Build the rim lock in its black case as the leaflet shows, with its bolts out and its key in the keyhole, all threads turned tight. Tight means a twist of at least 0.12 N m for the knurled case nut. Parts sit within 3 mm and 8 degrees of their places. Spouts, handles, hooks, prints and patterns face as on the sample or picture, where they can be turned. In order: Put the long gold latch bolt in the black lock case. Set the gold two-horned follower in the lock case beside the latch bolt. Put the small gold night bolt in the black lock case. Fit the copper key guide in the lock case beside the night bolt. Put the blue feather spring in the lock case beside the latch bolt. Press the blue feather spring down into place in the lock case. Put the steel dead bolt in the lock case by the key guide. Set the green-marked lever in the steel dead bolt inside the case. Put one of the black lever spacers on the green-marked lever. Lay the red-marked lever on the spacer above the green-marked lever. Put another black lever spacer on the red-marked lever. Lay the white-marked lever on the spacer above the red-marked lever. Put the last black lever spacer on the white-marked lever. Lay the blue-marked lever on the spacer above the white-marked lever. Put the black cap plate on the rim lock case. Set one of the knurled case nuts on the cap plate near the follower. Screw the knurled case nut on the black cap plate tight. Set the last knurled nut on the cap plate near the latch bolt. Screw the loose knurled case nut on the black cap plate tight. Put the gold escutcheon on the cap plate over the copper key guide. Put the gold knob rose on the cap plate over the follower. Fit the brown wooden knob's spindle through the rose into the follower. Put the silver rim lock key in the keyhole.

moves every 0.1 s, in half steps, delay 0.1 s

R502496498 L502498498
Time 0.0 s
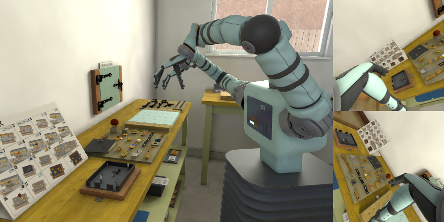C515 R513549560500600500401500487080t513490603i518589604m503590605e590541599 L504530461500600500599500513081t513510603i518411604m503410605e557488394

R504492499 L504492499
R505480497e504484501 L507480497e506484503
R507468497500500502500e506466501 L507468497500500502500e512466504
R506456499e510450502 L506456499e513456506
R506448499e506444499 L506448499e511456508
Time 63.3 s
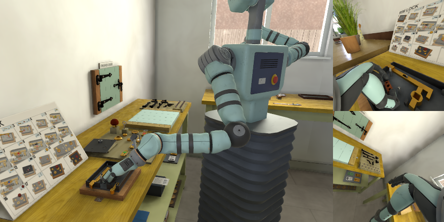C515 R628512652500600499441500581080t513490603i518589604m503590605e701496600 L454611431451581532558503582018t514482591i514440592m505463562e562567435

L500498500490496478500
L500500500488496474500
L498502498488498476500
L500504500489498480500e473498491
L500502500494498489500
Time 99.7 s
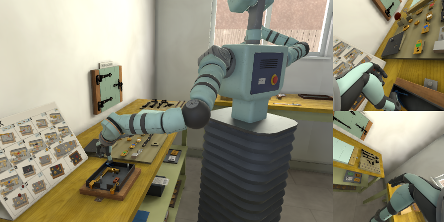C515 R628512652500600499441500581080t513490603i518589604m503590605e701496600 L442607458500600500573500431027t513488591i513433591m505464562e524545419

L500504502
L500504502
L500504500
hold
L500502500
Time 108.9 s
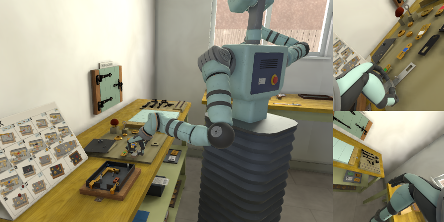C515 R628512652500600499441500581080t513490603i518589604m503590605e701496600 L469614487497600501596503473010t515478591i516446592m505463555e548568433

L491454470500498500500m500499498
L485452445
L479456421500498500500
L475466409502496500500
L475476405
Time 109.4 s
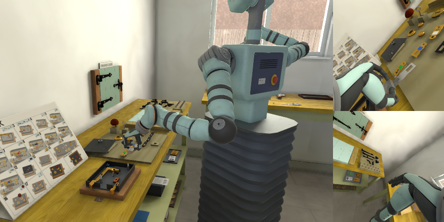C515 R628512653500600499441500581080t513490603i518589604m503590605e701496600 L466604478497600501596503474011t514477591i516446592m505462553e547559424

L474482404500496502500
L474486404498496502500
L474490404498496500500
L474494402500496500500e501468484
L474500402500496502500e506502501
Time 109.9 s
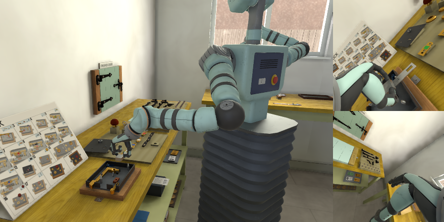C515 R628512652500600499441500581080t513490603i518589604m503590605e701496600 L458599449497600501597503477011t514477591i516446592m505462552e548543413

L475504405e501516508
L478512415498496500500e491506503
L480516428e484498499
L488520453
L493520479
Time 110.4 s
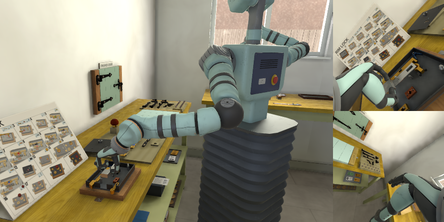C515 R628512652500600500441500581080t513490603i518589604m503590605e701496600 L451602424496600501598504480011t514477591i516446592m505462552e546543413

L497512495
hold
hold
hold
hold
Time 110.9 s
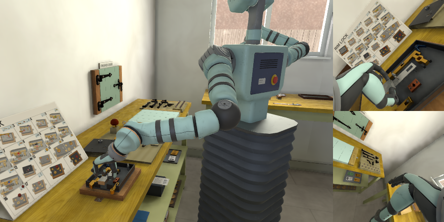C515 R628512652500600500441500581080t513490603i518589604m503590605e701496600 L451605421496600501598504480011t514477591i516446592m505462552e545544414

hold
hold
L502496502
hold
L500496502
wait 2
L500498502500498500500
L500500502498496500500
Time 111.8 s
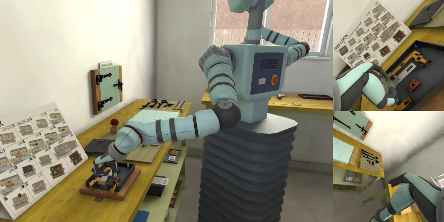C515 R628512652500600500441500581080t513490603i518589604m503590605e701496600 L451605421496600500598504480011t514477591i516446592m505462552e545544414

L500506502
L500510502
L500512502
L500514500i501511495
L498518500
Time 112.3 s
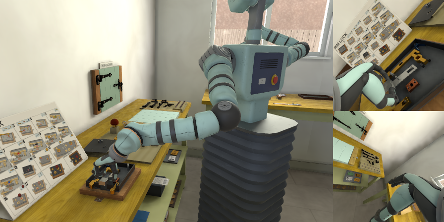C515 R628512652500600499441500581080t513490603i518589604m503590605e701496600 L451607422496600500598504482011t514477590i516446592m505462552e545545414

L498520498
L498510498
hold
hold
hold
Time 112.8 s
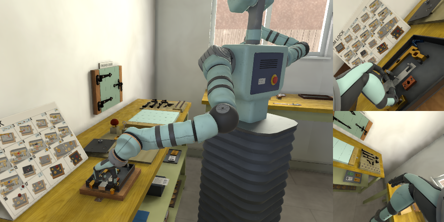C515 R628512652500600500441500581080t513490603i518589604m503590605e701496600 L451610422497600500598503482011t514477591i515446592m505462552e545547416

L500498500t501493497i502509496
Lt500498499i500503499
Lt500501500i500499500
hold
Lt500503500i500498500
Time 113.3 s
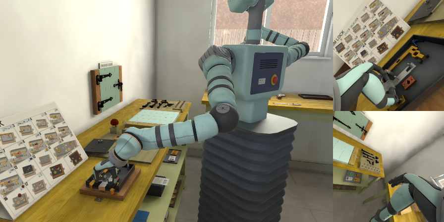C515 R628512652500600500441500581080t513490603i518589604m503590605e701496600 L451610421496600500598503482011t514477591i515445592m505462552e545547416

L500496502t500503500i500498500
Lt499504500i499497500
Lt500501500
Lm500501504
Li500499499m500500505
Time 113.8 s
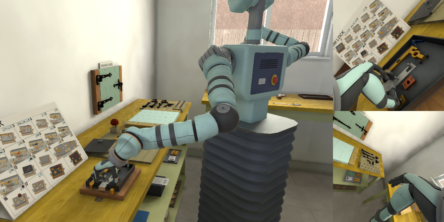C515 R628512652500600500441500581080t513490603i518589604m503590605e701496600 L451610422496600500598503482017t514482591i514442592m505462552e545547416

Lm500500505
Lm500500505
Lm500500504
L500496502t500502500i500497500m500501504
L501482506t499504500i499496500
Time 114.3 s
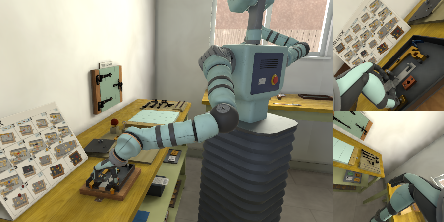C515 R628512652500600500441500581080t513490603i518589604m503590605e701496600 L451610422496600500598503482017t514481591i514441591m505463559e545547416

L504468515
L511462542502500500500m500500501
L518462572504500499500
L517466602508500499500
L518474612507500497500e508526515
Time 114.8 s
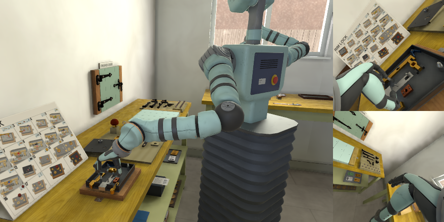C515 R628512651500600500441500581080t513490603i518589604m503590605e701496600 L453604426497600500599503483023t513485591i513435592m505463562e548545414

L515482614507500497500
L510490609507500497500
L504498606509500495500
L501502606509500495500
L499506605509500497500
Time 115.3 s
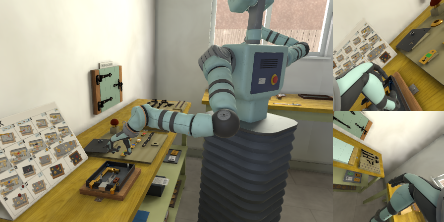C515 R628512653500600499441500581080t513490603i518589604m503590605e701496600 L457599457499600506599502484022t513485591i513437591m505463562e546554420

L497512605509500497500
L494520598507500497500
L490524585505500497500
L493526556
L496526524
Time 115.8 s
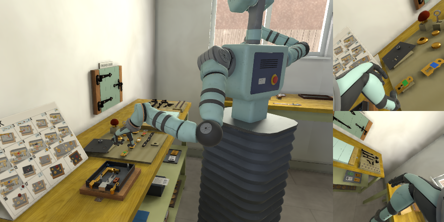C515 R628512652500600499441500581080t513490603i518589604m503590605e701496600 L456604487502599513599500484022t513485591i513437591m505463562e537567433

L499516506
hold
hold
hold
hold
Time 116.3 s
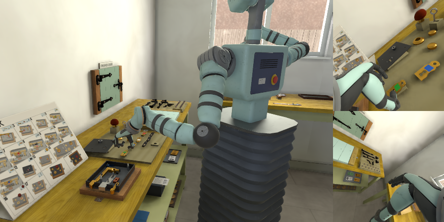C515 R628512652500600499441500581080t513490603i518589604m503590605e701496600 L456608490502599513599500484022t513485591i513437591m505463562e537569436

hold
L502512498
L507526497
L506530499
L502526498
L500516500
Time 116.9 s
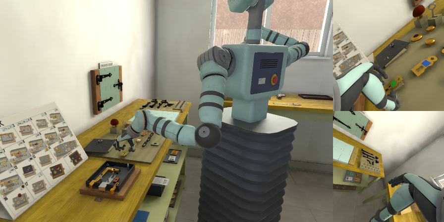C515 R628512652500600499441500581080t513490603i518589604m503590605e701496600 L457613490502599513599500484022t513485591i513437591m505463562e538570437

hold
hold
hold
Lt501494500i501505500
hold
Li501505500
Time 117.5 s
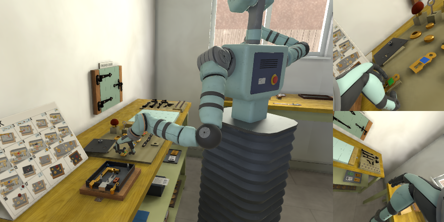C515 R628512652500600499441500581080t513490603i518589604m503590605e701496600 L457615490502599513599500484021t513484591i514437591m505463562e539570437

L500498500i500505500
Li500505500
Li500505500
Lt500498499i500505500
Lt501497499i501505500
